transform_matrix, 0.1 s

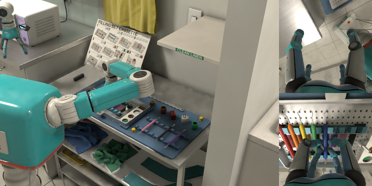R 457 -277 786, 0 0 -100, -90 -43 0, 22, tips 0 -18 122, 18 0 123, 0 18 123, -18 0 123. L 410 249 1010, 0 0 -100, 0 -100 0, 126, tips 0 73 123, 73 0 123, 0 -73 123, -73 0 123. Base. Camera -861 -921 1789, 78 29 -55, 35 -94 0
right matrix: 0.433 -0.902 -0.002 0.457 -0.902 -0.433 0.002 -0.277 -0.003 0.001 -1.000 0.786; gripper: 0.022; thumb: 0.000 -0.018 0.122; index: 0.018 0.000 0.123; middle: 0.000 0.018 0.123; ring: -0.018 0.000 0.123
left matrix: 1.000 0.001 0.000 0.410 0.001 -1.000 0.000 0.249 0.000 0.000 -1.000 1.010; gripper: 0.126; thumb: 0.000 0.073 0.123; index: 0.073 0.000 0.123; middle: 0.000 -0.073 0.123; ring: -0.073 0.000 0.123
base: 0.000 0.000 0.000

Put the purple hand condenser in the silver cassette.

right matrix: 0.433 -0.902 -0.002 0.457 -0.902 -0.433 0.002 -0.277 -0.003 0.001 -1.000 0.790; gripper: 0.024; thumb: 0.000 -0.019 0.123; index: 0.019 0.000 0.123
